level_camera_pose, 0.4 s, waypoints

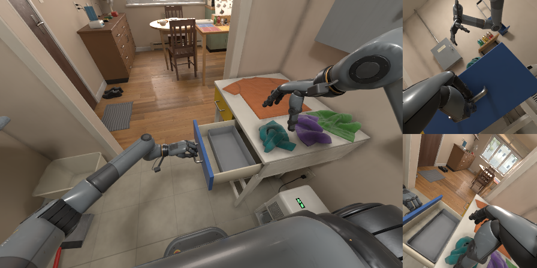R 246 278 328, -1 100 0, -25 0 97, 96, tips 17 -13 122, 29 106 123, 6 107 125, -18 107 121. L -38 594 379, 68 72 13, -71 69 -15, 0, tips 17 -37 123, 24 -53 125, 6 -53 124, -13 -54 121. Base. Head -14 49. Camera 1293, 0 75 66, 100 0 0
R561569332499600500475500597096t500500500i500500500m500500500r500500500 L491648345568572513429569485000t500500500i500500500m500500500r500500500 B500500500 E500500

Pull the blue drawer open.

R561569332500600500475500597096 L465648339567572514429569485000t504471486i498526486m500505497r500506498
